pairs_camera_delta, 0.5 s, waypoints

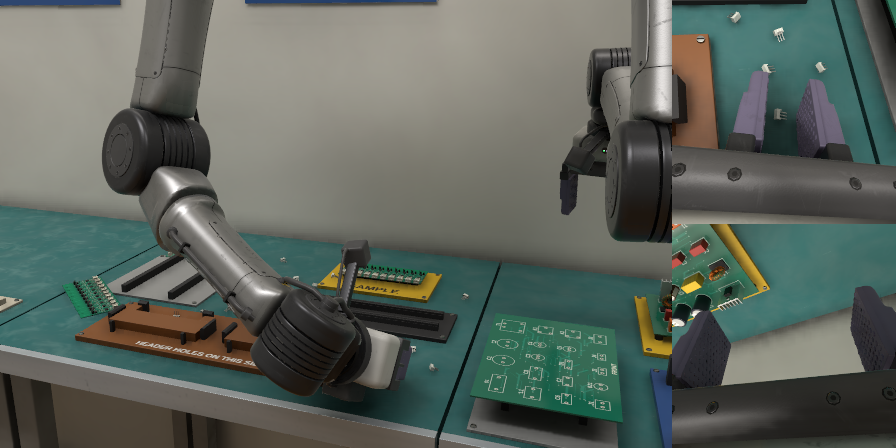R 364 -22 899, 7 92 38, -83 -16 53, 94. L 56 150 757, 50 25 83, 82 16 -54, 25. Base. Camera 1186, 0 -96 -28

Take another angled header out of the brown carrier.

R: position x=+0 y=+0 z=+0 rotation rx=+0.1 ry=-0.1 rz=+0.1 | L: position x=-76 y=-37 z=+31 rotation rx=-25.2 ry=-12.3 rz=+11.7 grip=-6
